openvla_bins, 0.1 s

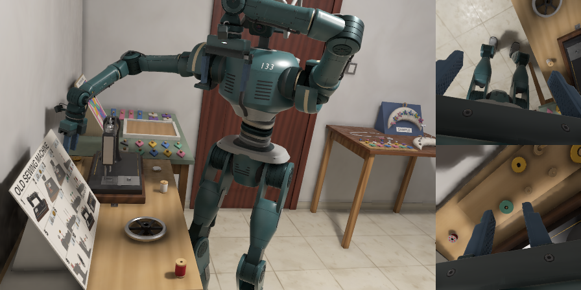R -565 14 1394, -28 90 33, 22 -27 94, 36. L 15 -172 1004, -13 94 32, -88 -26 40, 110. Base. Camera 641, 13 -94 -32

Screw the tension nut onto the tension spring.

118 136 138 130 119 127 84 128 128 128 128 128 128 255 128 128 128
